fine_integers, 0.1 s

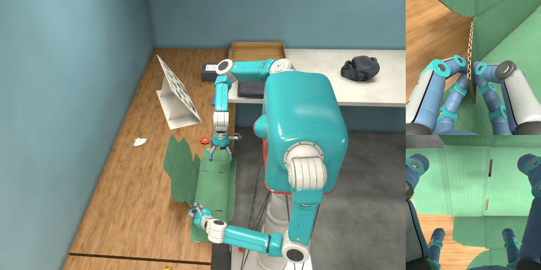R 302 -171 932, 0 0 -100, 72 70 0, 115, tips 0 -64 124, 64 0 124, 0 64 123, -64 0 123. L 403 131 873, 51 -73 -46, -21 -62 75, 0, tips 0 5 121, 9 0 122, 0 -8 122, -7 0 123. Base. Camera 249 984 2102, 9 -74 -67, -100 -8 -4
30242,-17130,93206,12173,28913,29,11533,0,-6444,12352,6424,0,12360,0,6429,12328,-6378,0,12343,40308,13128,87283,21293,540,7089,0,0,533,12121,897,0,12172,0,-784,12154,-737,0,12315,0,0,0

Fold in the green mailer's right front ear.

28386,-21449,93289,12168,28935,-20,11467,0,-6431,12356,6430,0,12363,0,6439,12343,-6369,0,12351,39886,13203,86789,21161,-129,8038,0,0,-1470,10619,-2330,0,9374,-100,2220,9552,2861,0,8716,-3,2,-2
